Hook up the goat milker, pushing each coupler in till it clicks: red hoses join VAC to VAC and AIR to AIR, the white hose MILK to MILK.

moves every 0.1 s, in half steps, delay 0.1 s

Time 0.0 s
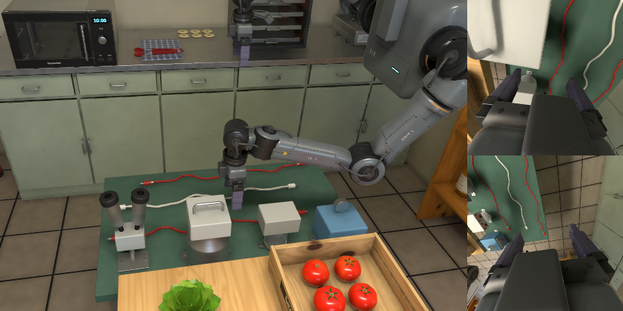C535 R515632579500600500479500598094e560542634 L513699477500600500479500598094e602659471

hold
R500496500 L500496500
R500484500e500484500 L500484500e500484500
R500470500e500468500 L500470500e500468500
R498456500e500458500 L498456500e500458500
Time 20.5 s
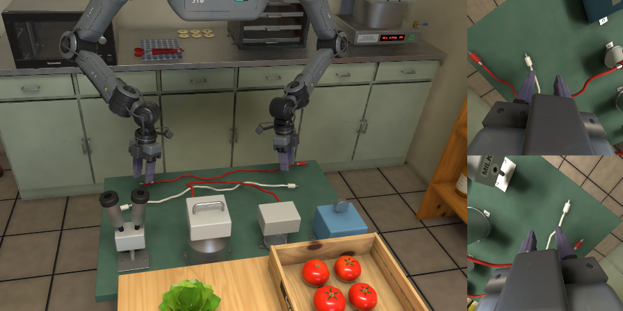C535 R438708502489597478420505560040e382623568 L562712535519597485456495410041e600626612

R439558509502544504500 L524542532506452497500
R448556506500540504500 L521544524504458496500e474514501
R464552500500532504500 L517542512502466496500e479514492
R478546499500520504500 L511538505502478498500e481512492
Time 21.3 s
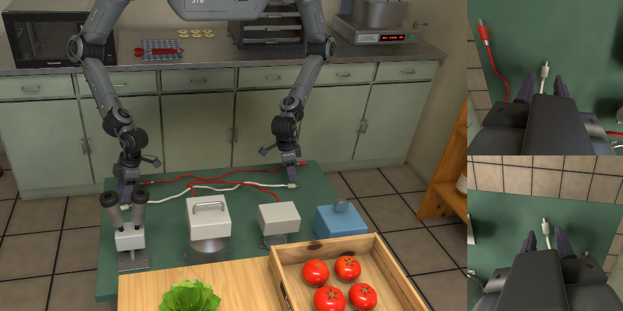C535 R421728504477596487453500588040e386626570 L568728543526597500501500400041e590631613

hold
hold
hold
R500514498 L502514500
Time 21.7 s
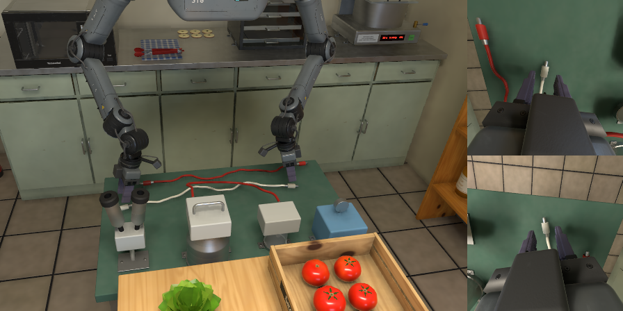C535 R422729504477596487453500588040e387626570 L568729543526597500501500400041e590631613

R500528500 L502530500
R502538500e510508481 L502540500500502500500
R502542500502502498500e514510480 L500542500
R500536500 L500538500
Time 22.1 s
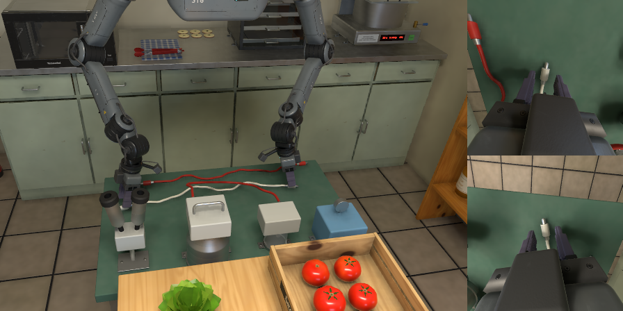C535 R422735504477597488453500588040e388628567 L569735543526597500500500400041e589632611

R500528502500500500500 L500528498
R500520502 L498518502
R502512500 L500512500
hold
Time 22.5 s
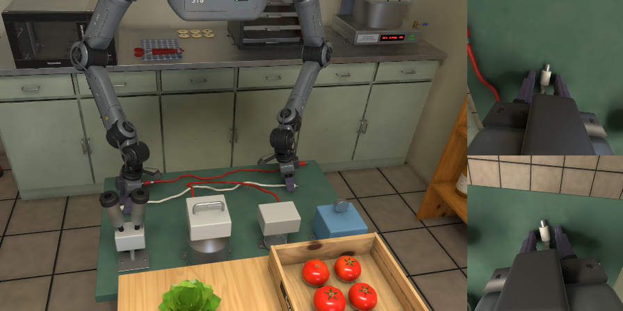C535 R422741504477597488453500588040e391629565 L569741543526597500500500400041e587634608

hold
hold
R500502500500500500460 L500504500500500500460
hold
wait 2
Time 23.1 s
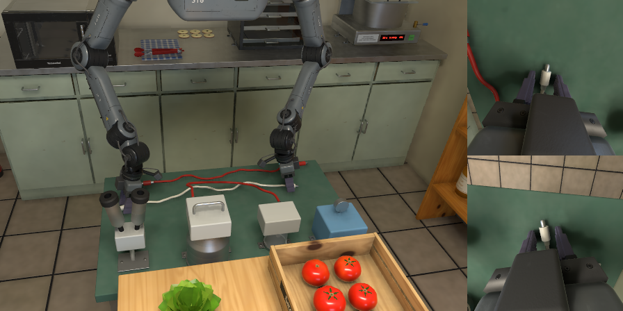C535 R422741504477597488453500588040e391629564 L569741543526597500500500400034e586634608

hold
hold
hold
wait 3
R502484500 L498484500
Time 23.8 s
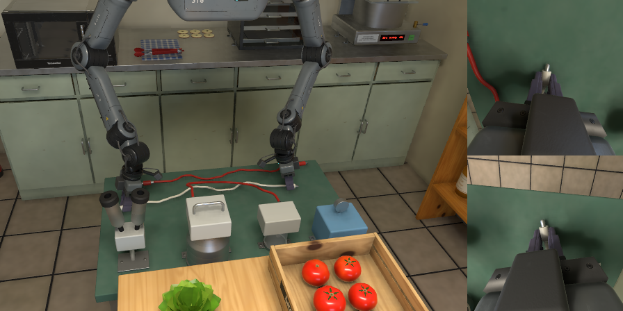C535 R422741504477597488453500588016e391630564 L568741543526597500500500400017e586634608

R504462500 L496462500500502500500
R506438501500494500500 L486436498500506500500
R512422503500488498500 L473418495500512502500
R517414504500478498500e466474522 L454406487498522502500
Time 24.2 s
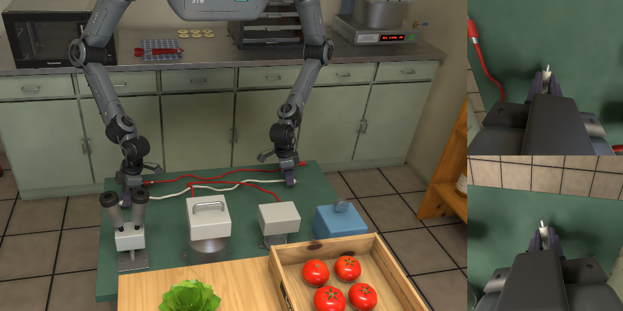C535 R423733504478597487452500587016e388628567 L567733542526597499498500400017e589632611

R522412501500470498500e463470514 L440400483496534502500
R524420497498462496500e467472508 L424406472496542502500
R526434495497456494500e470474503 L414416466496546502500
R523448491497454494500e473476491 L407430462496546502500
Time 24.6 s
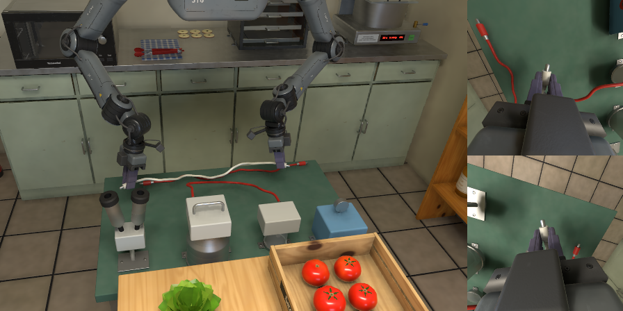C535 R428714505483597482434503575016e380621571 L554712539523597491475497403017e597629608

R521462488500454496500e476478481 L406444456496548504500
R518474482500454496500 L406456450496548504500
R517484476497454494500 L405466446496548504500
R513494468497454494500 L409476440496548504500
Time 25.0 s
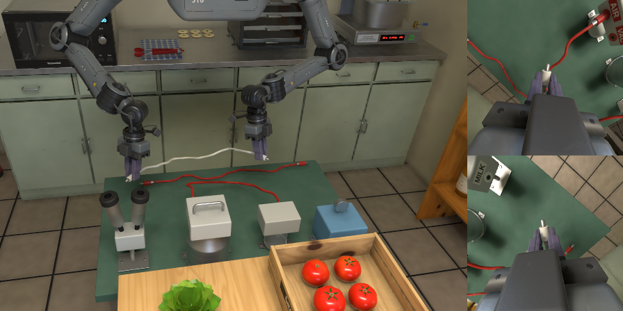C535 R432705502494597476412506547016e374616567 L534699529516597481442494419017e596632595

R510504465497454494500 L412484434494548505500
R507512457497454494500 L413492425494548505500
R506520449497454494500 L416500417496548502500
R503530437499454494500 L421510408496548504500e427514440
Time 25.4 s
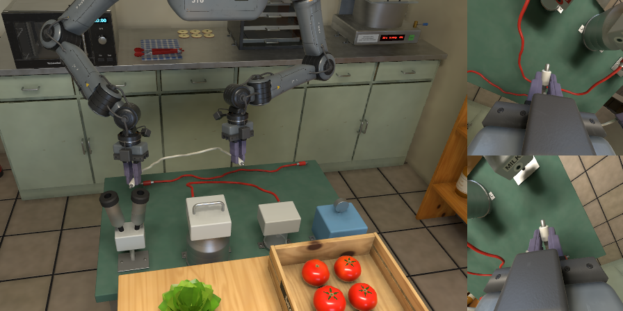C535 R435706494507596474401510513016e372613560 L514695514505596474417490446017e583637584

R502540429500458496500 L430516401494544505500e434506429
R504542427498470496500 L449522407496532502500
R503540435498482498500 L465524421498520502500
R504534447500490500500 L483522436
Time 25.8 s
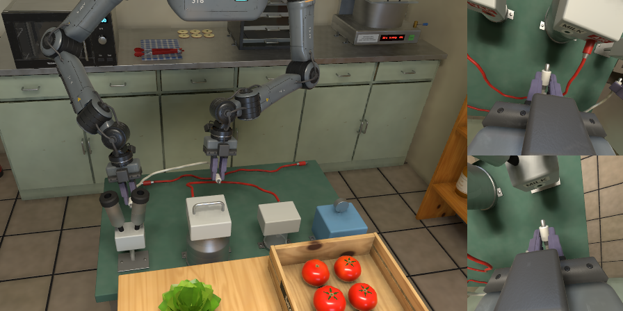C535 R435714479518596477402514483016e377617549 L499699494495596471404487475017e568639570

R505528457 L494518450
R503520470500500500500 L500514468500500500500
R502512482 L502508482
R501506492 L503504490
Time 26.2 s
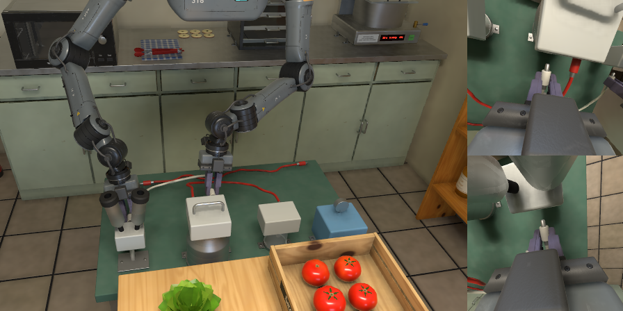C535 R436720469519596477403514478016e384621542 L497703483493595471403486479017e562637561

R502502496 L502502496
hold
hold
hold
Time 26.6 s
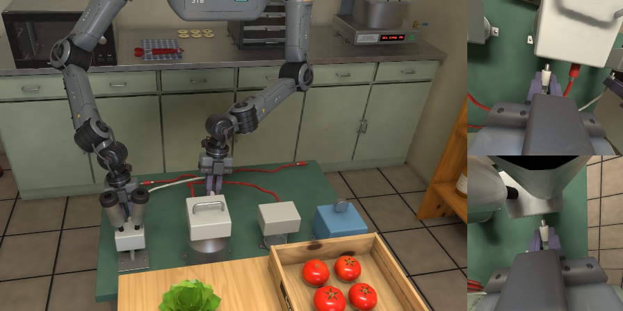C535 R436721468519596477403514479016e385622541 L497704481493595471403486479017e562637561

R501500494 L503502494
R503500488 L505502489502500502500
R504500485 L505500487
R503500488 L501500490
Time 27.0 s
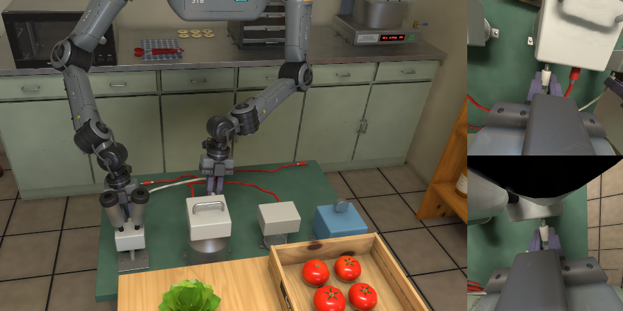C535 R437721466519596477403514479016e385622541 L498704480492596472403486479017e561637560

R503500490 L501500490
R503498488 L503498488
R504496479498502498500 L504496481498500500500
R504492465496504498500 L509494471
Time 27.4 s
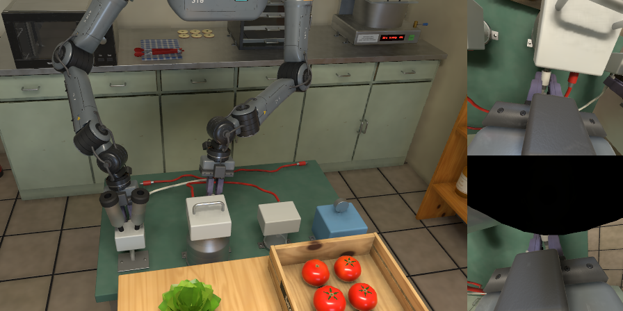C535 R437721465519596478403514479016e387623539 L498704478492596472403486479017e560636559

R505488453494504499500 L512492462496496500500
R506486443492504499500 L515492454
R504484443492506499500 L515490456494496499500
R503482441490506497500 L517488452
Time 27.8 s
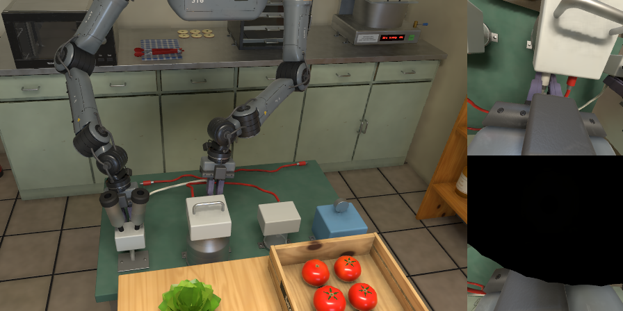C535 R438721462519595477403515479016e389623537 L498704476491596473403485479017e559636557

R503480437 L518488446492494499500
R504478429488506497500 L520486443
R506478425486508498500 L520486445
R505476421 L519484441
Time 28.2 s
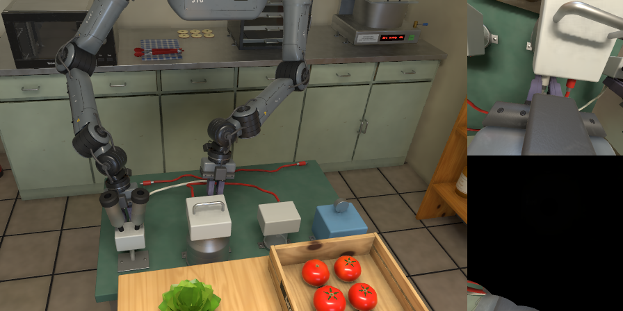C535 R438721462520595478403515479016e390623535 L498704475491596473403485479017e559635556

hold
R506478425 L520486445
R504484443488504499500 L513490458492496499500
R500490466492502501500 L509494475494498499500
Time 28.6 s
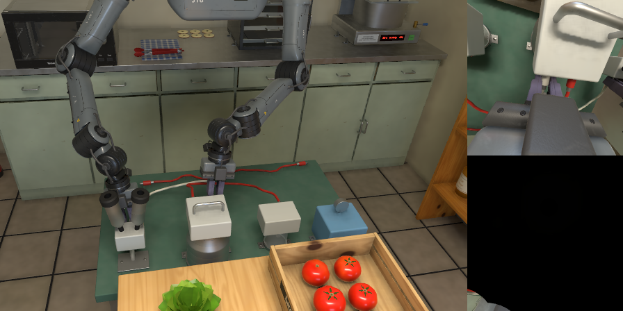C535 R438721462520596478403516479016e390623535 L498704475491596473403485479017e559635556

R499496488496502502500 L503500492498500498500
R498502504498500502500 L500502504e508500503
R499502506 L499504506500500498500
hold
